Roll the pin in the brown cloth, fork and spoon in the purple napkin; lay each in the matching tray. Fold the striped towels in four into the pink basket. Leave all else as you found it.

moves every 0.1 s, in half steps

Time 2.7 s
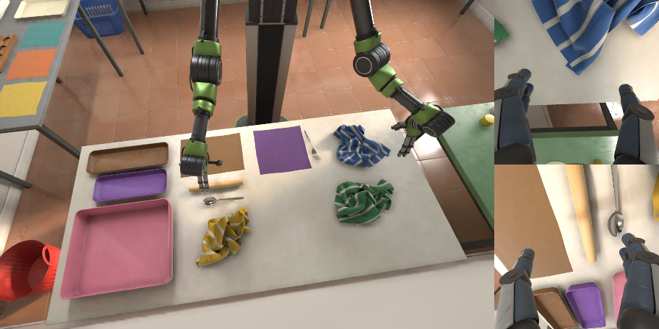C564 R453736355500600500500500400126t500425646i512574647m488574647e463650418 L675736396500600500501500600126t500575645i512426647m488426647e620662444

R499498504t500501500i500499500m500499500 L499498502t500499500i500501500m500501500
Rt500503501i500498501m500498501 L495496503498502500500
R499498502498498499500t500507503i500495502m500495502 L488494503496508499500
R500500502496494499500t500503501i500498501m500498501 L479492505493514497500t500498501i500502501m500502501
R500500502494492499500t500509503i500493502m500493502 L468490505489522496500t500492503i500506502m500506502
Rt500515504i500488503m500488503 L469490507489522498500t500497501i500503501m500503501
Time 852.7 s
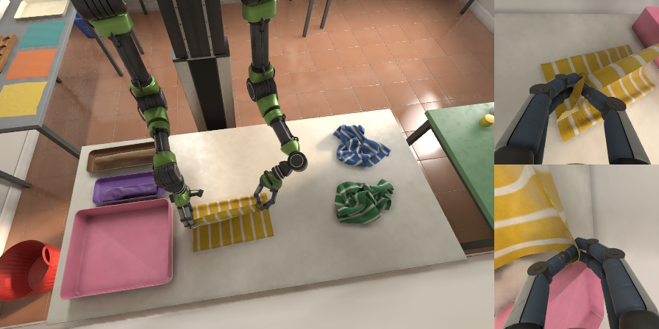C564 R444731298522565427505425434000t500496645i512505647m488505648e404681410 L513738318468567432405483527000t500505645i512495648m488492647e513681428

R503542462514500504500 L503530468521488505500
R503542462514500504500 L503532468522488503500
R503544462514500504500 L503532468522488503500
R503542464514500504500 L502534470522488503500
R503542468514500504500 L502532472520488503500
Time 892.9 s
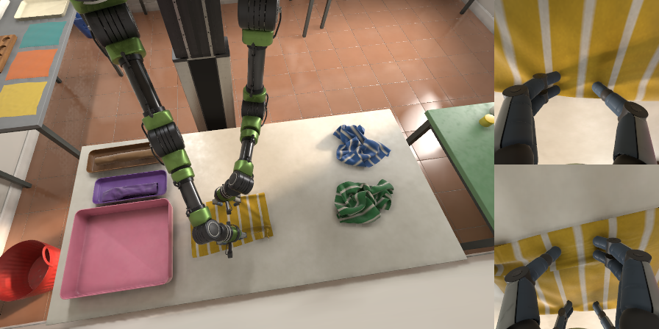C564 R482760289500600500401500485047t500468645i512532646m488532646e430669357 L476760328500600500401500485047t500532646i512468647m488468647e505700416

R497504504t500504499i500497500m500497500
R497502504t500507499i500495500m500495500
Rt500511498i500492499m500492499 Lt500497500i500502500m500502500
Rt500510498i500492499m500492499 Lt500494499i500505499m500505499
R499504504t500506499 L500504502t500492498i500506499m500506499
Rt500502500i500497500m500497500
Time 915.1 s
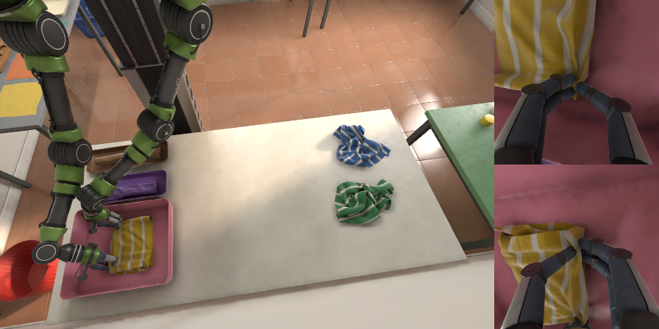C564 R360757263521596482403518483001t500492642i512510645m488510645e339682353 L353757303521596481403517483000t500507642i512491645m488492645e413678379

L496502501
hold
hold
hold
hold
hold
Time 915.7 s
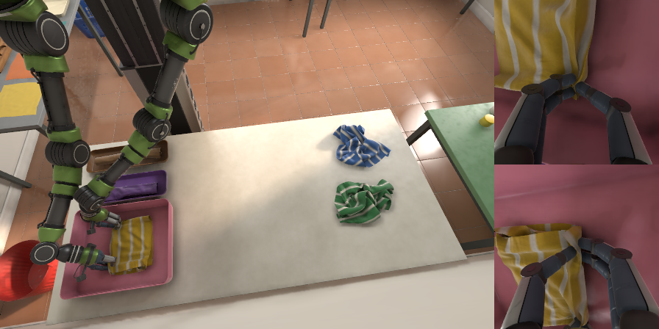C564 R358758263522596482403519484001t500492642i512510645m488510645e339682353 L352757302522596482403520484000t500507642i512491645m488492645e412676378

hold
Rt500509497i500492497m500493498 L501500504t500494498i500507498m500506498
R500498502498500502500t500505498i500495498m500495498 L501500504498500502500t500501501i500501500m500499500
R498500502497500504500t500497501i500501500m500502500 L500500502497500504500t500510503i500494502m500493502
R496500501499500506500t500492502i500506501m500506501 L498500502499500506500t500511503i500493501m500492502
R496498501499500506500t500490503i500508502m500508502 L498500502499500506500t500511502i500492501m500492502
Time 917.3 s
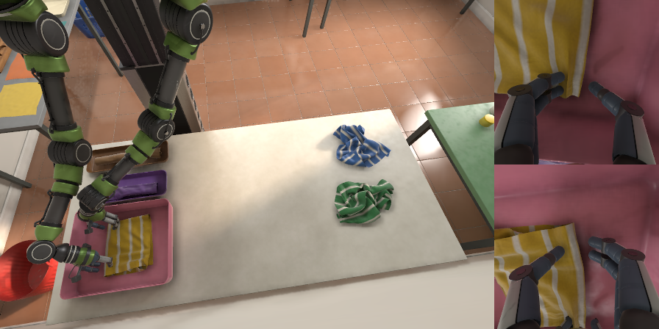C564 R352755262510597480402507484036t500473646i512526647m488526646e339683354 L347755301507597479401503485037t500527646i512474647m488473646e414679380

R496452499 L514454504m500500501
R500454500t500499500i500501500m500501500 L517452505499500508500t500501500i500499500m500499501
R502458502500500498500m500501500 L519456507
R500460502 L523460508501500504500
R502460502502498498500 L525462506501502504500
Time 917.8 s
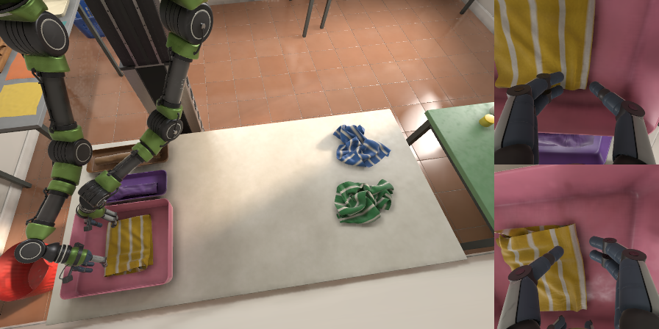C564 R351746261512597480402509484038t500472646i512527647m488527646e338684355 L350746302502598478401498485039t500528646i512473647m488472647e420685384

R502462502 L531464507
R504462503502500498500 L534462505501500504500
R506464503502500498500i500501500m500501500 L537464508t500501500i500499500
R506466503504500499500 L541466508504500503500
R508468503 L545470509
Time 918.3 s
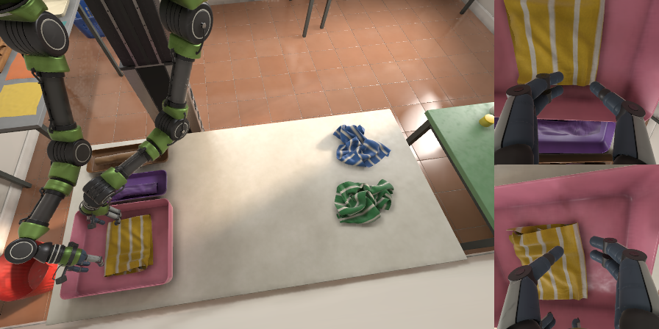C564 R352739261513598482402510484039t500472646i512528647m488528646e338683355 L357739303499598480401496485040t500529646i512472647m488472647e425688387

R508470503504500501500 L547470509504500503500
R509472505504500501500 L549472510506500503500
R509474505506500501500 L553476510
R511478506 L551478508506500501500
R511482506504500501500 L545484509
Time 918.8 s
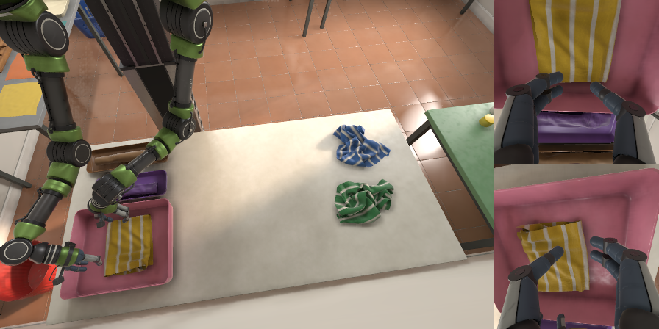C564 R354734262513598485402511484039t500472646i512528647m488528646e339683354 L368734305497599483401495485040t500529646i512472647m488472647e431691390

R509488505 L533488507
L521494505
R504496503
hold
hold
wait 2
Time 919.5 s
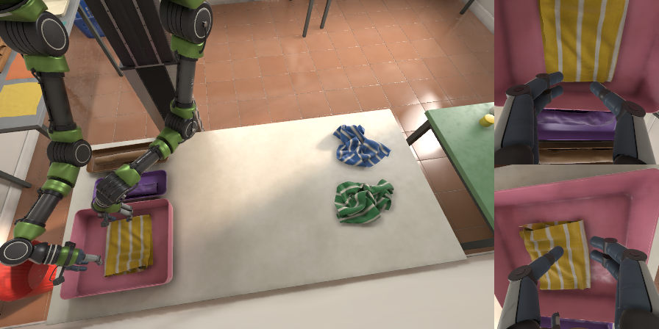C564 R354733262513598486402511484039t500472646i512528647m488528646e339682353 L371733305498599484401495485040t500529646i512472647m488472647e433692391

L504498503
R503496505 L504496503
hold
hold
R502498502
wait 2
R502496502
R502488502e501486494 L502490502e499488496
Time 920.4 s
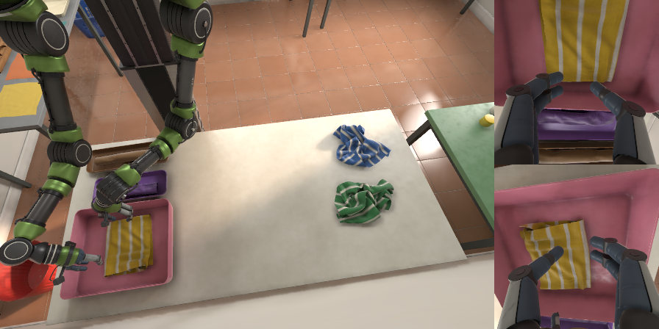C564 R355733262513598486402511484039t500472646i512528647m488528646e339683353 L371732305498599484401495485040t500529646i512472647m488472647e433692391

R502474502e501470494 L502474502e499474496
R502454502e499454494 L502454502e499456496
R501440504e501444494 L502440502e499446494
R501430504e501440494 L502432502e497442493
R501434504e501440494 L502436502e499442494
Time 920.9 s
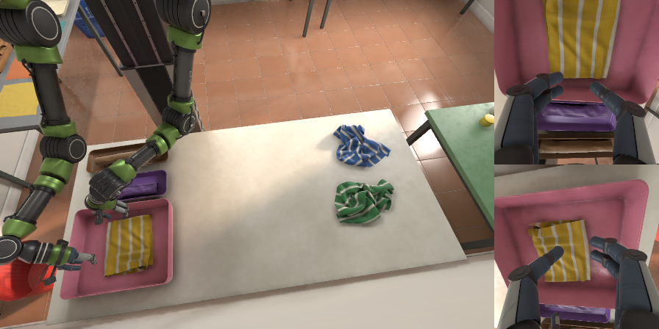C564 R355723262513598486402511484039t500472646i512528647m488528646e339674353 L371723305498599484401495485040t500529646i512472647m488472647e433684391

R502440502e499440494 L502440502e499442496
R502442502e501440494 L502442502e499442496
R502448502e501440494 L502448502e499442496
R502462502e501448494 L501462504e500450498
hold
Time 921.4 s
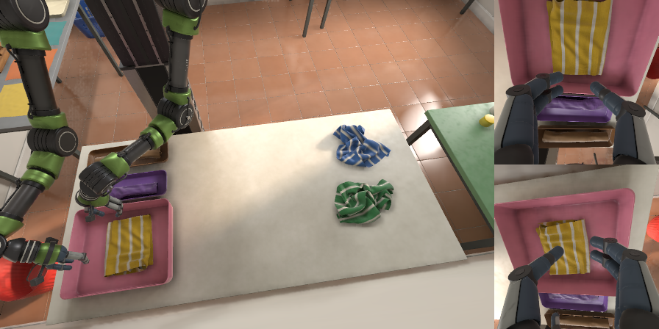C564 R355712262513598486402511484039t500472646i512528647m488528646e339663353 L371712305498599484401495485040t500529646i512472647m488472647e433673391

hold
hold
R502496502
hold
hold
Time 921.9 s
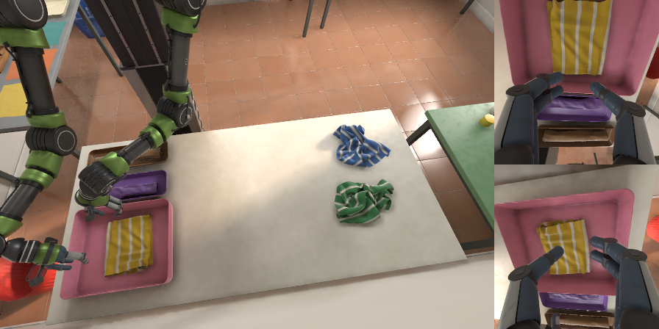C564 R355711262513598486402511484039t500472646i512528647m488528646e339661354 L371711305498599484401495485040t500529646i512472647m488472647e433671391

R502496512500498502500 L515498506500502500500
R501498522498496502500 L532498513498504500500
R500500536491496503500 L559498523494508497500
R499500548485496504500t500499500 L580500533490512497500m500499500
R499498561481496503500 L595500539488514496500
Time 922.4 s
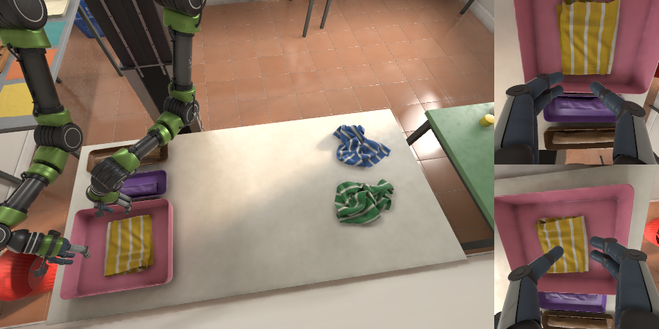C564 R354712268511598481402508482040t500471646i512528647m488528646e340666359 L381711309498598481401496491040t500529646i512472647m488472647e438674396

R500498565481496503500 L603502540488514496500
R500498567483494504500 L605502540489514494500
R498502566487494504500i500501500m500501500 L605502540489514494500i500499500
R498502564489494504500 L607502541491512493500
R498502564489496504500 L607502541493512493500
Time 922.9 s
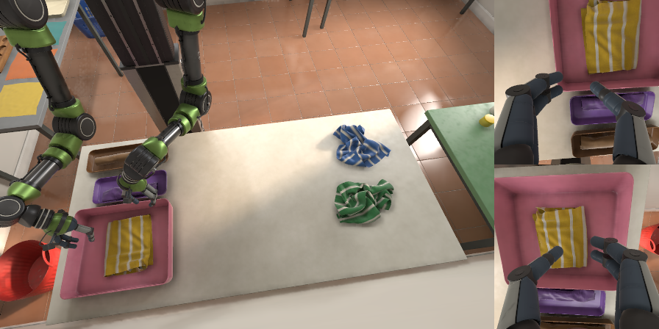C564 R354712281510595471403503477041t500471646i512529647m488529646e341675376 L403712317499596473400499501041t500529646i512471647m488472647e448679410

R498500564489496504500 L607502541493510493500
R496500564491496503500t500499500 L607502541493508493500t500501500m500499500
R496500566493496503500 L607502541493506493500
R498502564493496503500 L605502540495506493500
R498502564493496503500 L605502540497504495500
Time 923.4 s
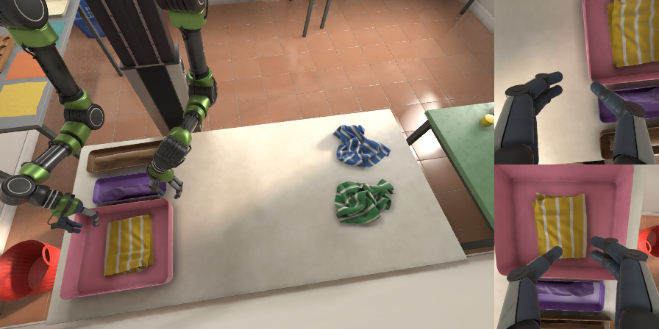C564 R353712293509594466403499475042t500470646i512529647m488529646e343679391 L423712324501595468400503506042t500530646i512471647m488471647e454681423

R498502564495496503500m500501500 L605502540497504495500i500499500
R498502564495496503500 L605502540497502495500
R498502564495496503500 L605502540497500495500
R496500564497496504500 L605502538497498495500
R496500564497496504500t500499500i500501500 L605502540496496497500t500501500
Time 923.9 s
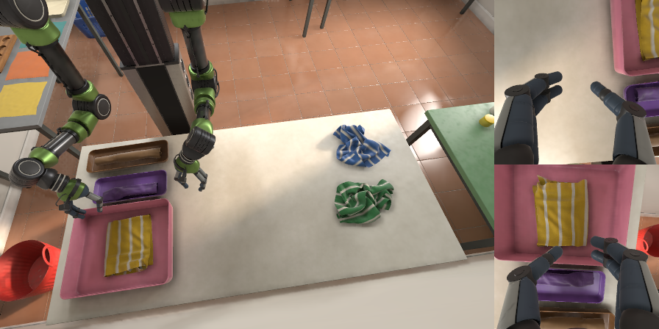C564 R352713308507592462404496471042t500470646i512529647m488529646e345681405 L448713332503594465400506507042t500530646i512471647m488471647e454681433

R496500564 L605502540496496497500
R498502564497498504500 L605502540496494499500
R497502562499498504500 L603502538496494499500
R497502558 L596502537496492499500
R497500548500498502500 L578500530496494499500
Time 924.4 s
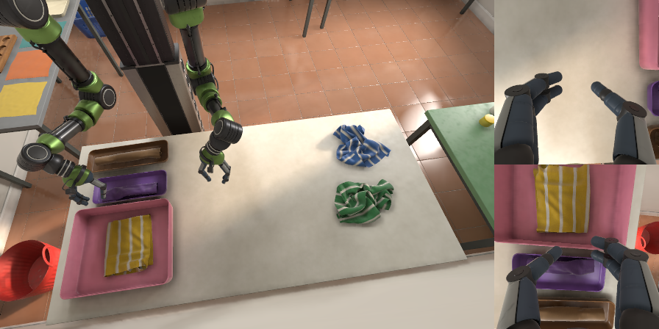C564 R352713320506592462405493470043t500469646i512530647m488529646e347681418 L470714340504593463400506503043t500531646i512470647m488471647e451681437

R498500536 L557500523496494499500
R499500522 L534500515
hold
hold
hold
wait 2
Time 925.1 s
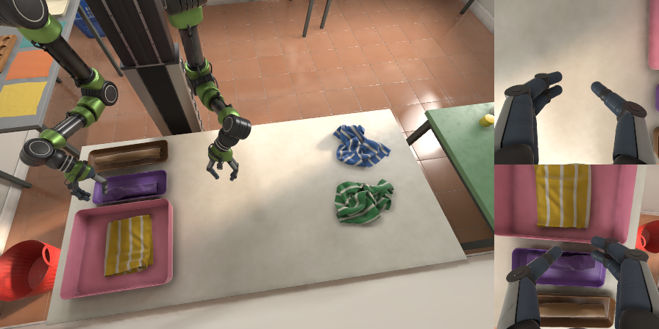C564 R352713324506592462405493470043t500469646i512530647m488529646e348681422 L476714342505592461400506501043t500531646i512470647m488471647e450681437

hold
L498500502
R498500502
hold
hold
L500498502
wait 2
B500501500
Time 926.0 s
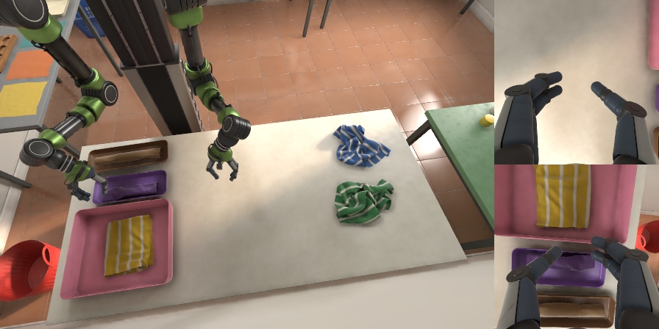C564 R351714324506592461405493470043t500469646i512530647m488529646e348681422 L475714342505592461400506501043t500531646i512470647m488471647e450681437

B499504500
B498509500
B496515500
L503500505500500500500 B495521500
B494526500
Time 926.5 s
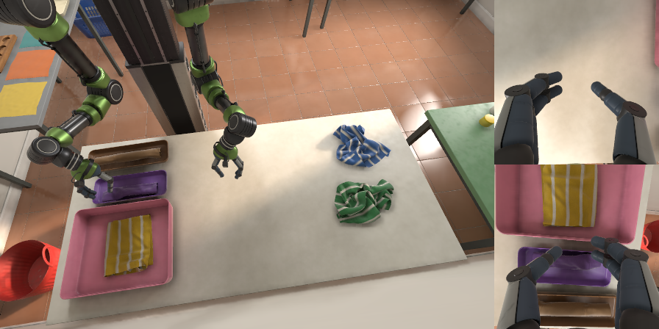C564 R358714327506592462405493470043t500469646i512530647m488529646e353681425 L482714345506592462400507501043t500531646i512470647m488471647e455681440

B493530500
B492534500
B491539500
B490543500
B489547500
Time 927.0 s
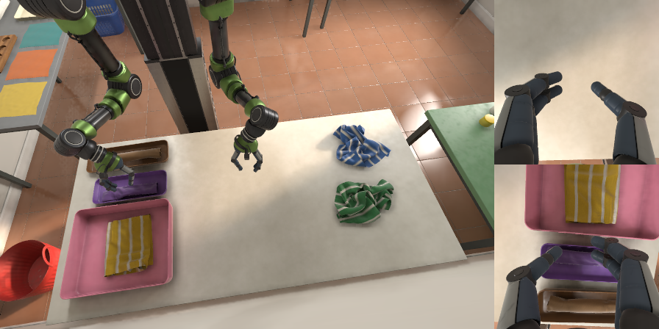C564 R378714334506592462405493470043t500469646i512530647m488529646e372681432 L502714353506592462400507501043t500531646i512470647m488471647e474681447

B488551500
B487555500
L504500503 B487558500
B486561500
B485563500
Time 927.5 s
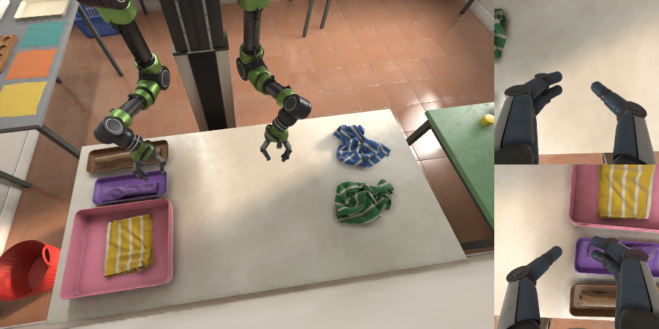C564 R407714346506592462405493470043t500469646i512530647m488529646e401681443 L531714364506592462400506501043t500531646i512470647m488471647e503681458

B485566500
B485568500
B484570500
B483570500
B483571501
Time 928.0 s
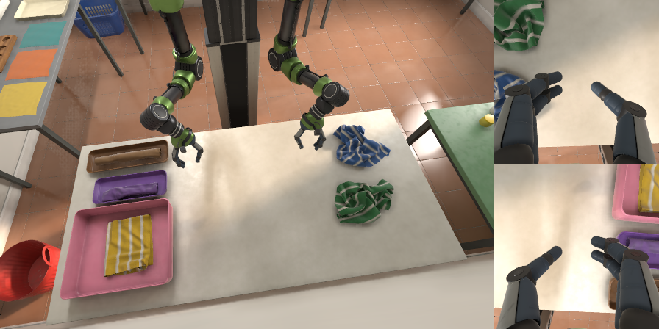C564 R443714360506592462405493470043t500469646i512530647m488529646e436681457 L567714379506592462400506501043t500531646i512470647m488471647e538681472

B483572501
B483573500
B484572500
B484571500
B484570500
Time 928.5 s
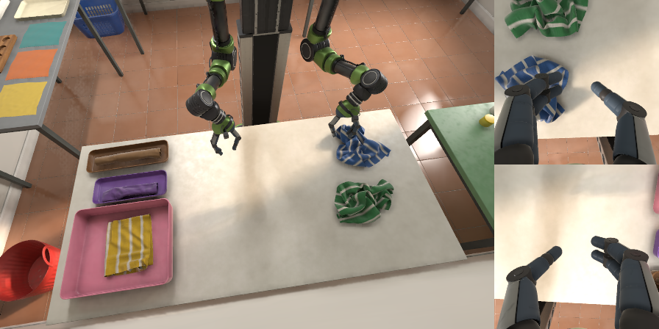C564 R481714375506592461405493469043t500469646i512530647m488529646e473681472 L605714393505592462400506501043t500531646i512470647m488471647e575681487

B484569500
B484567500
B485566500
B485563500
B486560500
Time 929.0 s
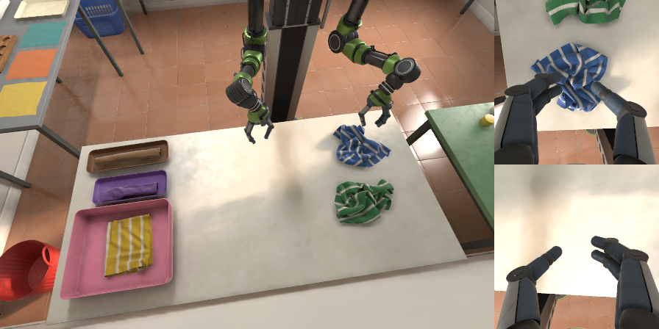C564 R512713387506592461405493469043t500469646i512530647m488529646e508681485 L636714406505592462400506501043t500531646i512470647m488471647e610681500

B487557500
B488554500
B488550500
B489547500
B490543500
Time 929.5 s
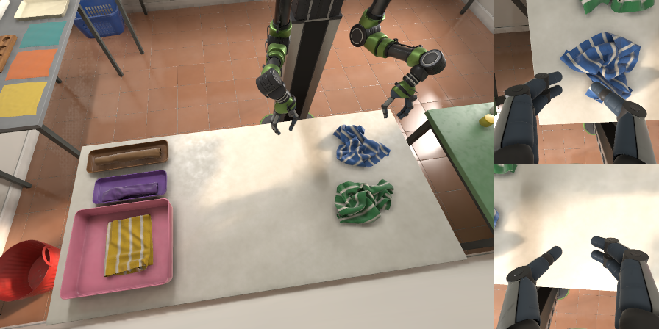C564 R541713399506592461405493469043t500469646i512530647m488529646e535681496 L665714417505592462400506501043t500531646i512470647m488471647e637681511

B491538500
B492533500
B493529500
B495524500
B496519500
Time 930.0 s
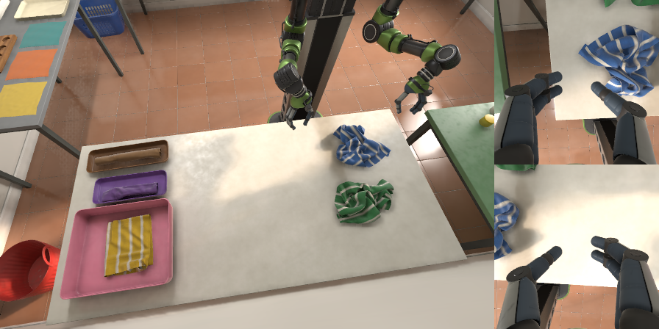C564 R556713405505592461405493469043t500469646i512530647m488529646e552681503 L680714423505592462400506501043t500531646i512470647m488471647e653681518

B497514500
B498509500
hold
hold
hold
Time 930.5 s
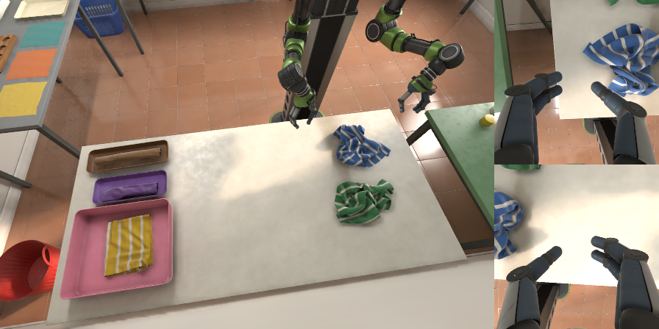C564 R559714406506592461405493469043t500469646i512530647m488529646e556681504 L683714424506592462400506501043t500531646i512470647m488471647e657681519

hold
hold
hold
hold
hold
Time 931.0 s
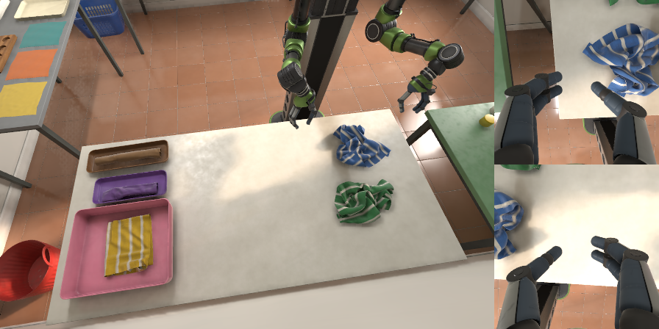C564 R559714406506592461405493469043t500469646i512530647m488529646e555681504 L683714424506592462400506501043t500531646i512470647m488471647e657681519

R509504505504504501500 L491504505502502500500
R521510509508510501500 L481510507504504501500
R538518514514518502500 L468518513508506501500
R554524518517526505500 L457524518510508502500
R565530522519534505500 L448530522512512502500
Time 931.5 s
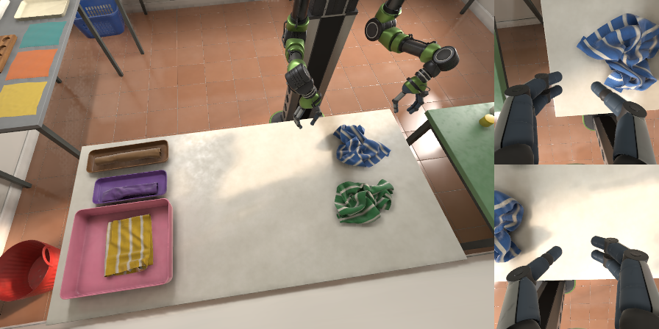C564 R566717408500595469402493480043t500469646i512530647m488529646e554681506 L678717426504594466400506505043t500531646i512470647m488471647e657681521

R571534525520538503500 L442532523514514502500
R573534525518540501500 L440534523514516500500
R573534525516540498500t500501500i500499500m500499500 L438536523514516500500t500499500i500501500
R573534525514540498500 L438536523514516500500
R573536525515540496500 L438534523514516500500
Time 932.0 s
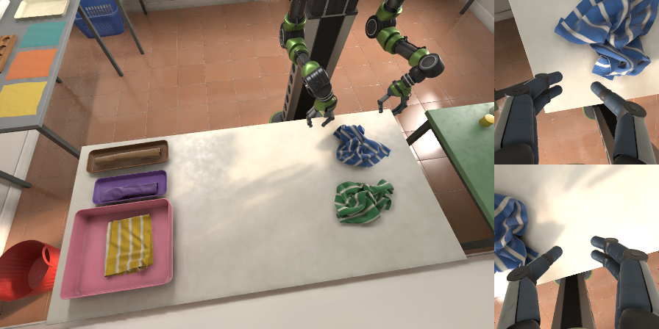C564 R581725413492598483401493508042t500470646i512529647m488529646e551680507 L665725431500597476401505516042t500530646i512471647m488471647e658680524

R573536525513540494500 L438534523514518498500
R571536525513542494500t500501500 L440534523514520498500m500501500
R571536527511542492500 L438536523514520498500
R571536527512542490500 L440536523512520498500
R569534525510542487500 L440534521513520496500
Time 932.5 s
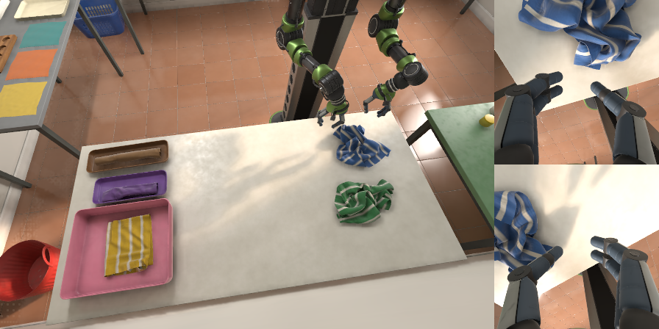C564 R596733418493600495407495537041t500471646i512529647m488529646e548680506 L652733436500599486405504531042t500530646i512471647m488472647e661680524

R563532524508538487500i500499500m500499500 L444532522513520496500t500499500i500501500
R552526520506532487500 L453526517510516498500
R540518516504522488500 L465518515507512497500
R523510510503514492500 L480510509504508499500
R511504506
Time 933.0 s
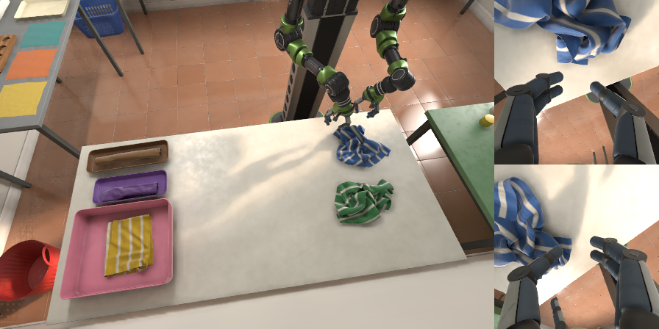C564 R606737422500600500416500554040t500471646i512528647m488528646e546680505 L644737439501600492409504540040t500529646i512472647m488472647e663681523

hold
hold
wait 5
L501504496500496500500t500499500m500501500
L501508492502490500500
L504514484504482501500t500495499i500503499m500504499
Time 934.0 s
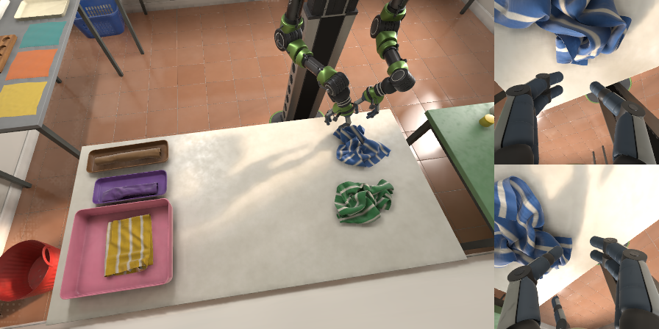C564 R606737422500600500416500554040t500471646i512528647m488528646e546680505 L644738438501600493408504539040t500529646i512472647m488472647e663681522

L505520479504476501500t500497500i500504500m500504500
L506526475504470503500t500496499i500503499m500503499
L507528471506468503500t500492498i500506499m500506499
L507528471506468503500t500499500i500501500m500501500
L506526473506470503500t500495499i500504500m500504500
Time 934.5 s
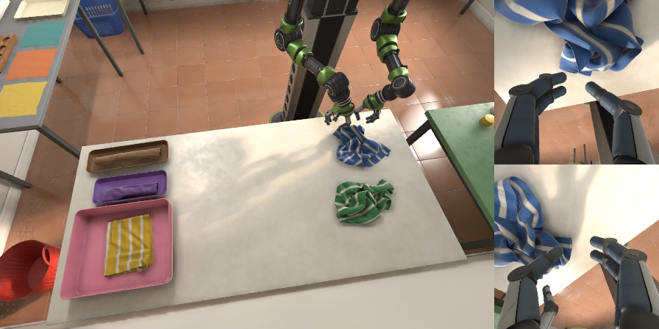C564 R606737422500600500416500554040t500471646i512528647m488528646e546680505 L645743433501600497402501519027t500521644i512477646m488478646e663681517

L503522478504476501500t500502501i500501501m500500501
L502514484504482501500t500498500i500502500m500502500
L501508492502490500500t500502501i500500501m500499500
hold
hold
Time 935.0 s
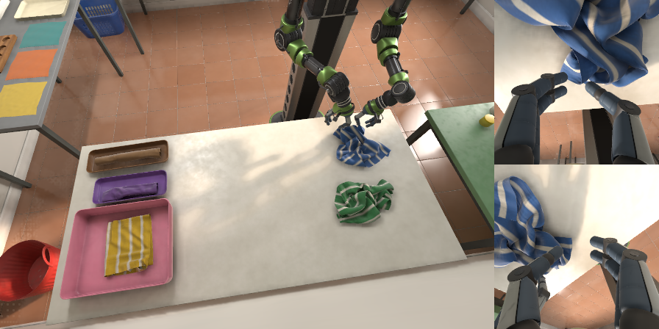C564 R606737422500600500416500554040t500471646i512528647m488528646e546680505 L646747429500600500400500507027t500522645i512478647m488478646e663681514

hold
R498500502500498502500 L497500508500504500500
Rt500501500i500499500 L494500513500510500500
R494500499500494502500m500499500 L490502525500518500500
R492498499500492500500 L487504530500524500500
R490498498502492500500t500505499i500496499m500497500 L486506536500528500500
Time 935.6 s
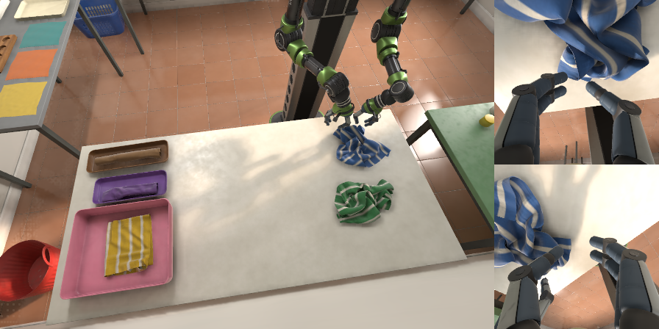C564 R605738421499600500415499552039t500471646i512527647m488527646e547680505 L645747432500600500401500515028t500523645i512478647m488478646e663681515

R490498500502490500500t500501500i500499500m500500501 L484510536500528500500
R490500500500490502500t500504499i500497499m500498499 L487512532500526500500
R490500500500490502500t500501500i500500501m500499500 L488516526500524500500
R490500498500490502500t500501500i500499500 L490518523500520500500
R490498498500490500500t500499500i500501500m500501500 L491522519500516502500
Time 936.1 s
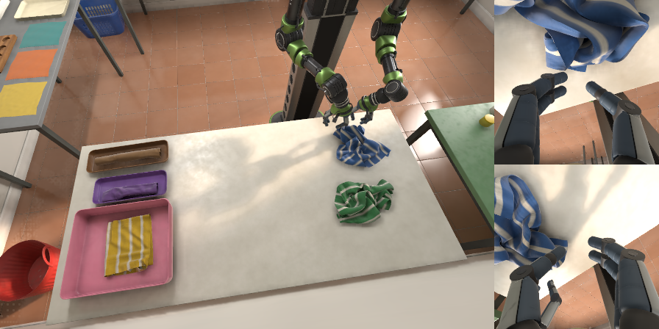C564 R603738421498600501411498546033t500475645i512525647m488525646e547681505 L642750438500600500406500533028t500523645i512478647m488478646e663681518

R490498498500490500500t500500501i500499500m500499500 L494530513500512502500
R490498500500490500500t500499500m500500501 L495536509500510500500
R488500498500490500500t500504499i500497499m500497499 L495538507
R490500500500490500500t500502500i500498500m500498500 L495534505500504500500
R490500500500490500500t500504499i500498499m500498499 L494522501
